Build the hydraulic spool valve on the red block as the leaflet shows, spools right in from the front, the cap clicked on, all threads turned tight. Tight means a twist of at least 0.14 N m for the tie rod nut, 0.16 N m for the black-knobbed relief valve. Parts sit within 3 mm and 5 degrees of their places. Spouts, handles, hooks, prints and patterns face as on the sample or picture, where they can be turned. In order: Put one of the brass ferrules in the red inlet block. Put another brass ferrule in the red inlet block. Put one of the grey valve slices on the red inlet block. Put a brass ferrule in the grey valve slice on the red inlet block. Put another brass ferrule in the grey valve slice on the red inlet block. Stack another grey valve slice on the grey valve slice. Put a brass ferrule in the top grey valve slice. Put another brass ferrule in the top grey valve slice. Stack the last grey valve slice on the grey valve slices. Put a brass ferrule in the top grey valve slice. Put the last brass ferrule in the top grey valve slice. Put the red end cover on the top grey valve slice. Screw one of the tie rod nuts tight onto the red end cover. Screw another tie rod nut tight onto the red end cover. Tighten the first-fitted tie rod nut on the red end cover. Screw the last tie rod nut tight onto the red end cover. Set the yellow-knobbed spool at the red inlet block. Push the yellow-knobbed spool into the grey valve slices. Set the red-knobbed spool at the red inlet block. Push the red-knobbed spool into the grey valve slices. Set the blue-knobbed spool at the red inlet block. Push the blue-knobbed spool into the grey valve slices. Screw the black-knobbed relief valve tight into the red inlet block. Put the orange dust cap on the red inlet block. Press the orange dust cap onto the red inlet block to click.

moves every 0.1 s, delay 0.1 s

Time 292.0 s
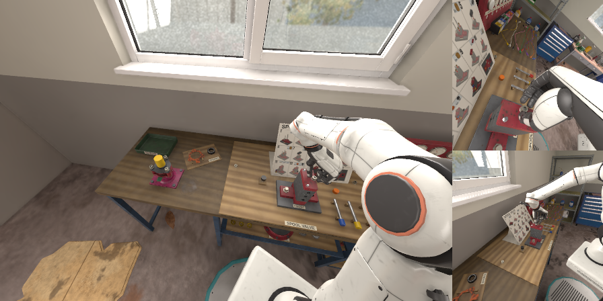C547 R600647349500600500595500470019t521546677i534586678m509586678r486557594l470555584e553537262

R499500497501452500500
R499500498501458500500
R499499498501461500500t501502500i500499500m500499500
R500499498502472500500t501506500i500495500m500495500
R501499498502487500500
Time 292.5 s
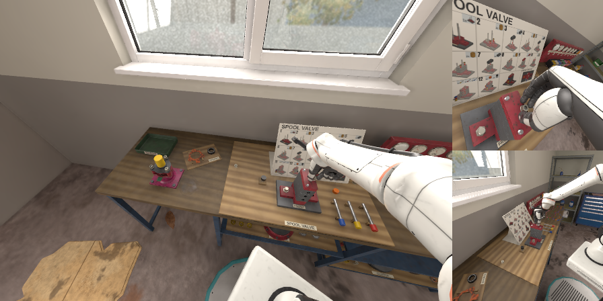C547 R600647348500600498585501553018t521547677i534586678m509586678r486557594l470555584e550532241

R500500499t500501500i499499500m500499500
R500500500501501500500t501508497i499498499m500497498r500500498l501501499
R500500499501512500500t501516494i498494497m500493496r500500496l501501496
R500500500500528500500t502521492i498491496m500490495r500500496
R500499501500538500500t502525490i498488495m499488494r500500496l501501496
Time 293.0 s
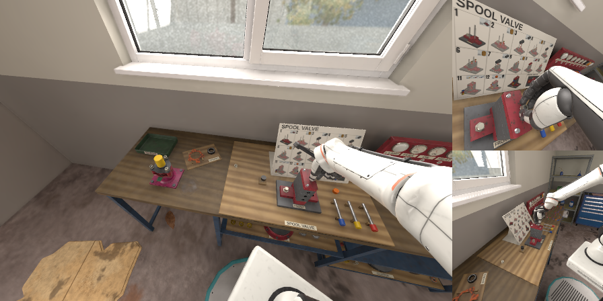C547 R600648348500600500582500557008t522553676i533582677m509583677r486557592l470556583e550532239

R501499501500544500500t503528488i498486494m499487493r500500496l501501497
R501499501500548499500t504530487i497486495m499485493r500500496l501501497
R502499501499550499500t504532486i497485494r500501496l500501497
R502498501499553500500m500488495r500501496l500501497
R503499500500553501500t503530487i497485494m500489495r499501496l500501497
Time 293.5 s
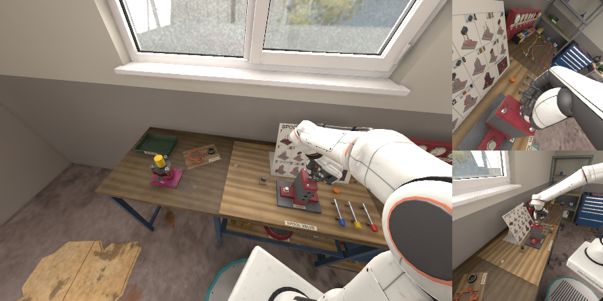C547 R600648348501600501598500478004t522555675i534581677m508580676r486558586l470557577e552536259

R503499499500554501500t503527489i496487495m500490495r499501496l500501497
R503499499500554500500t502524490i497488496m500491496
R503500498499554500500t502523491i497490497r500502498l500501498
R503500497500553501500t502522491m500492496
R503500497501553501500t502520493i498492497m501493497r500502499
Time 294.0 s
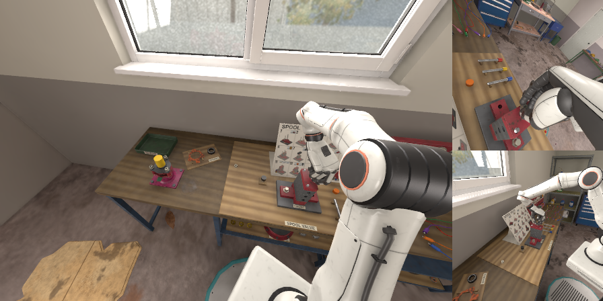C547 R600647349501600500533500406004t522555675i534580677m508580676r486559581l469559573e561549283

R502500496501554501500t502519493m501494497
R502500496500552501500t502516495i498493498m500495498
R502500497500536501500t501507498i499498499m500498499
R501499497500515501500t500501500i500501500m499500500r500499500
Rt500499500i500502500m500501500
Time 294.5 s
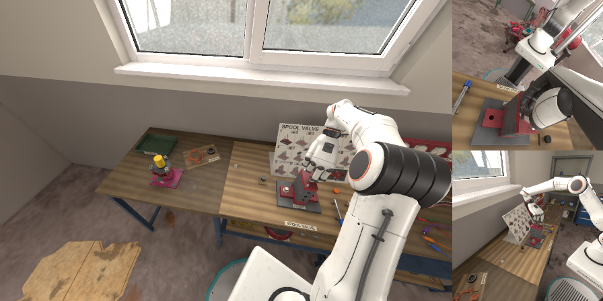C547 R601647349501600499447500415006t521553676i534580677m508580676r486561580l469559572e573557288

Rt500499499i500502500m500502500
Rt501499499i500503500m500503500
R501500498
Rm500502500
hold
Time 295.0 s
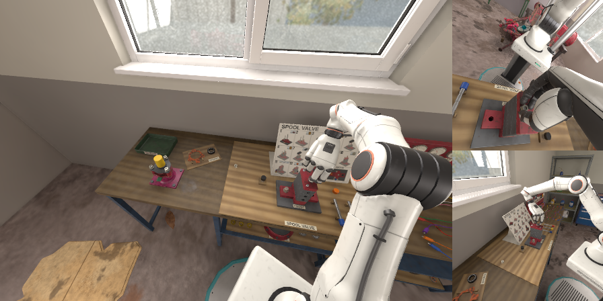C547 R601647348500600499445500416012t522550676i534584677m507583676r486560580l469559572e574557288

Rm500501500
R500498499501498500500
R499498499501482500500
R499498499500461500500l499500500
R498498499499449499500m500499500
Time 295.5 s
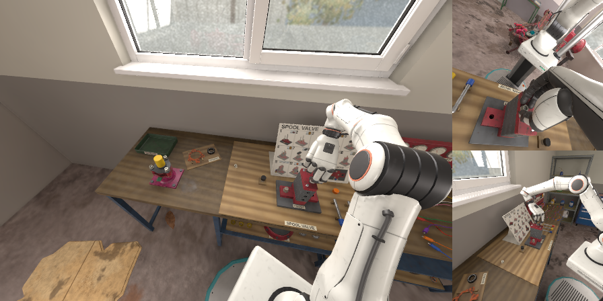C547 R601647348500600501462500408013t522550675i534584677m507584677r486560580l469559572e572556288

R498497499499445499500r501500500
R498498499499446499500m500498500
R498499499499447499500t499501500
R499499499500464500500r499500500l501500500
R499498499500486500500
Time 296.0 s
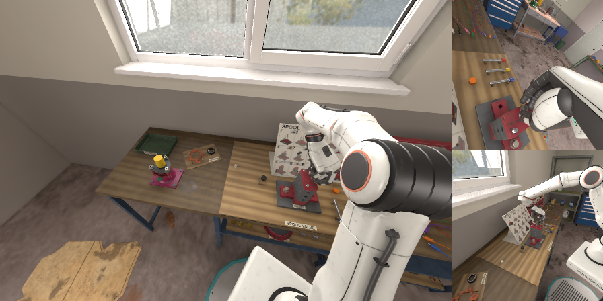C547 R600647349500600500555500416012t522550676i534584677m507583677r487560580l468559572e559546280

hold
R500500499500500499500
hold
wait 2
R501499499
R501499499500506500500
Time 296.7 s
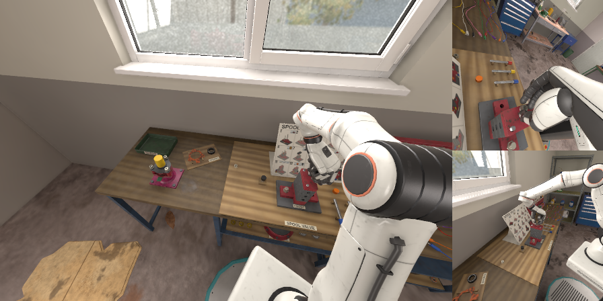C547 R600647349500600500560500420012t522550676i534584677m507582677r486560580l468559572e557545278

R501499499500514500500t500498501i500500501m502503501r500498510l501497509
R501500498500512500500t500501501i500497501r500498514l502496513
R501501497500506500500t500502501i500496500
R501501497500510500500t500504501i500494500
R501500498501519500500t500499500i500494500
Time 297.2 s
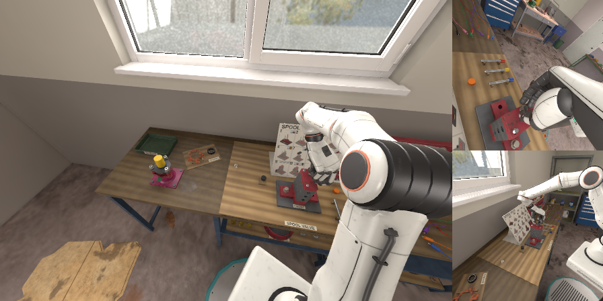C547 R600647348501600500547499412012t522550677i534582678m509585677r486557593l470555584e559547281

R501501498501525501500i500494500
R501502498500526501500t501503499
R501502498500526501500t502516496i498494497m499495498r500500498l500500498
R500502498500525500500t504531489i496488494m499489495r500500496l500500496
R499502497500518500500t506542482i495482491m499483492r500500496l501500496
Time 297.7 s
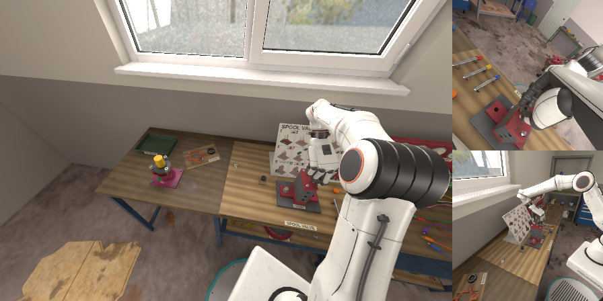C547 R601648349501600500506500400009t520550677i535577679m509584677r486558593l470555585e565552287

Ri496483493r500500496l501501496
R499501496t507539483i496484493r500500496l501501496
R499501496499500501500i496486494r500500496
Rr499501496l500501497
Rr499501496l500501497
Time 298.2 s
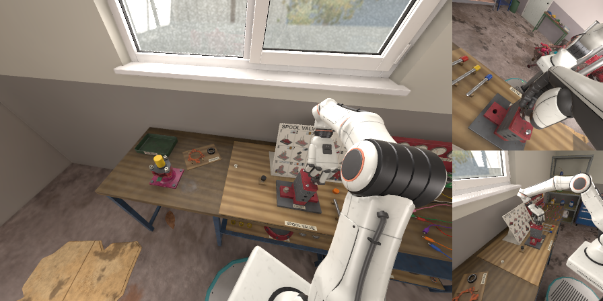C547 R601648349501600500490500400004t519553676i534573677m509583677r486557587l470556578e567554288

hold
R499501496500508500500i496487494r500501496l500501497
R499501496500518500500
R499501496500524501500
R499501496500525501500m498483492r500502498l500501499
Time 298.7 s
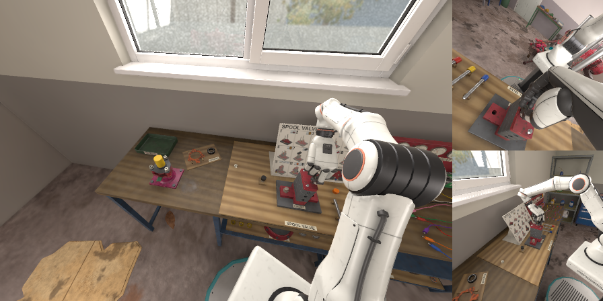C547 R601648349501600500478500402004t519554676i534573677m509584677r486559581l469558573e569555288

R498501496500516501500
R497501496500507501500i497492497r499502499
hold
Rt510539483i498495498m500482491
Rt509533486i499496498m500484492
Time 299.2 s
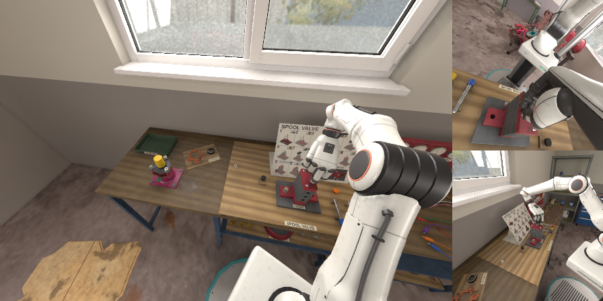C547 R601648348501600500455500411001t517554676i532569675m507584677r485561579l469559572e572556288

Rt504514495i500498499m500493497
Rt500499500i500501500m499500500
Rt500499500m500501500
Rt500499500i500503500m500502500
Rt501500500i500504501m500503500
Rt501497499i501507501m500505500r500500501l500500501
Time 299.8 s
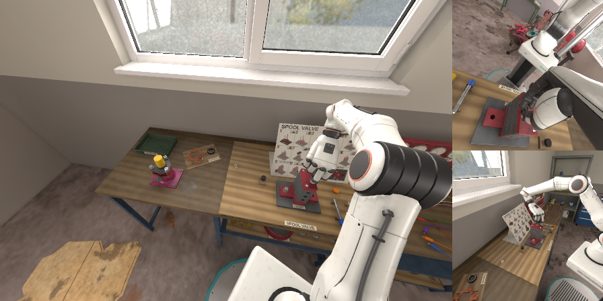C547 R601648348500600500455500411005t515551676i532569674m507585677r485561579l469559572e572556288

R497501499t504495500i502515503m501504501r500499502l500500504
Rt506495500i502519504m501502501r500497509l501497507
Rt506496501i501519504m501499501r500498506l501498505
Rt504498501i500509502m501500500r500498511l502497508
R500499499500499500500t501501500i500501500m501500500
